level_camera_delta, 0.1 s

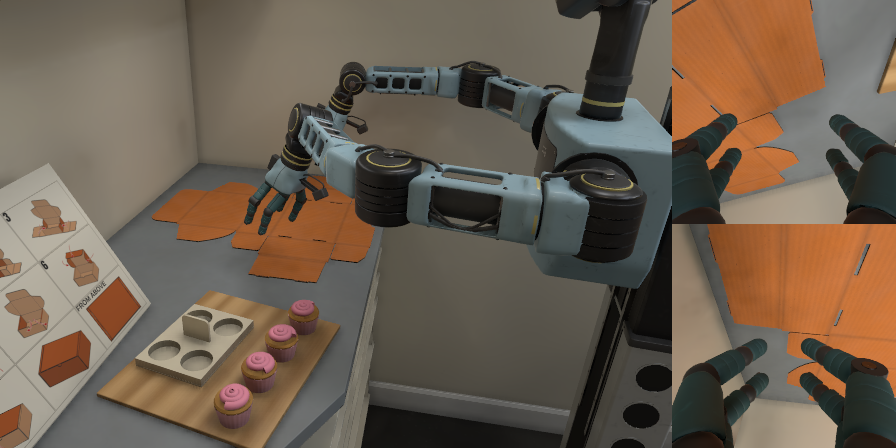R -31 491 1413, -37 92 13, -12 9 -99, 29, tips 19 -23 130, 19 23 130, -19 23 130, -19 -23 130. L -116 501 1027, -35 93 10, -53 -11 -84, 83, tips 19 49 131, 19 -50 131, -19 -50 131, -19 50 131. Base. Camera 1463, 1 45 89, 100 -3 0

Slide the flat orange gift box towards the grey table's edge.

R470530528509508519479t500511497i500484495m500484495r500516495 L447539499503512516480t500489500i500511500m500511500r500489500 B500500500
